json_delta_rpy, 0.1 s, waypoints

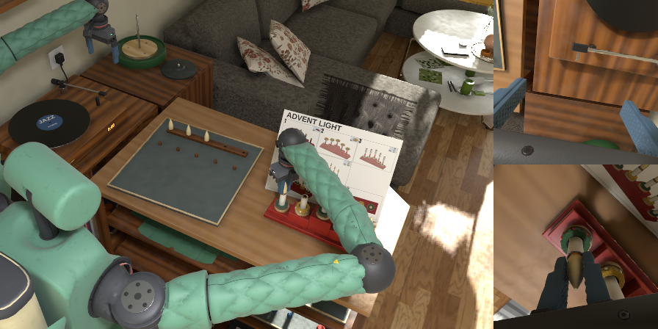R 747 -300 127, 0 1 -100, 88 -48 0, 18. L 860 545 290, 0 0 -100, 0 100 0, 110. Camera -399 -708 1361, 66 32 -69, 49 -87 6

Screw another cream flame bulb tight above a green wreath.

{"right": {"position": {"x": -0.9, "y": -0.9, "z": 0.0}, "rotation": {"roll": -0.4, "pitch": 0.0, "yaw": -49.6}, "grip": 0.08}, "left": {"position": {"x": -0.1, "y": -0.7, "z": 0.6}, "rotation": {"roll": 0.1, "pitch": -0.1, "yaw": 0.0}}}
